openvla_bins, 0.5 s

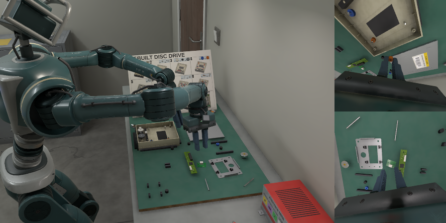R 125 126 1181, 11 94 32, -90 23 -38, 23. L 52 52 1348, 29 91 30, 54 -41 73, 12. Base. Camera 762, -3 -88 -47

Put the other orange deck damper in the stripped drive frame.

141 139 123 127 152 140 54 128 128 128 128 128 128 18 128 128 128
